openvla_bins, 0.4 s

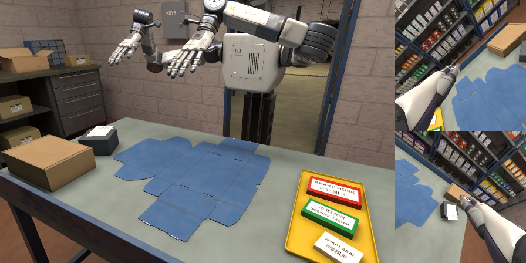R -284 -292 1006, 1 92 40, -54 34 -77, 29, tips 56 104 75, 27 143 97, 5 153 102, -18 145 98, -39 119 90. L -15 -176 724, 1 92 40, 58 -33 74, 30, tips 55 -104 74, 27 -143 97, 5 -153 102, -18 -145 98, -39 -120 89. Base. Camera 450, -1 -92 -40

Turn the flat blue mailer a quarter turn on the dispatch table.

165 173 143 128 92 113 80 128 128 128 128 128 128 128 128 128 128 128 128 128 129 127 131 196 135 128 174 148 80 128 128 128 128 128 128 128 128 128 128 128 128 128 128 128 128 128 128
